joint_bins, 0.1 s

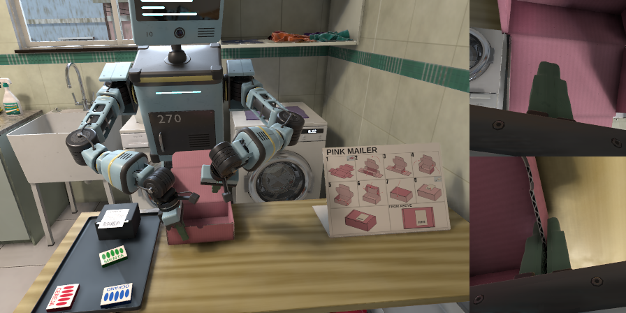R joints 89 13 -90 75 80 -67 -30, 508 20 817, -1 27 -96, 100 3 -1, 2. L joints 92 28 -78 81 110 -104 56, 431 125 939, -59 -16 -79, 5 -98 17, 0. Torso joints 460. Base. Camera 1302 138 1440, -91 6 -40, 7 100 -2

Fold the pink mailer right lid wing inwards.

127 127 128 127 128 129 127 0 128 128 128 128 128 128 128 1 128 128 128 128
